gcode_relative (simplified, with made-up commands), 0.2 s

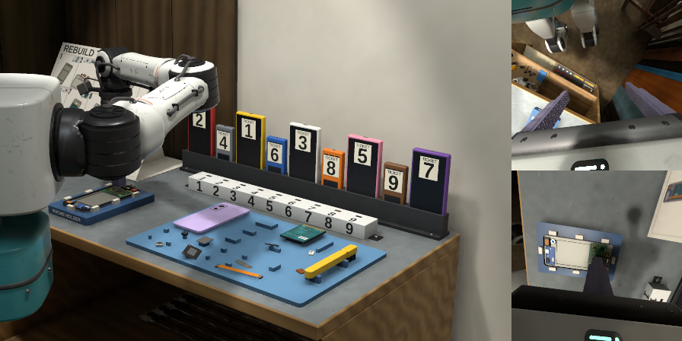R 582 -179 51, 0 0 -100, 77 -64 0, 0. L 337 159 181, 0 0 -100, 0 100 0, 128. Camera -1168 -424 639, 95 -3 -31, -3 -100 1

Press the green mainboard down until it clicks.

T1 G91 G1 X1.9 Y1.8 Z-8.1 A0.0 B0.0 C0.0 S0.2
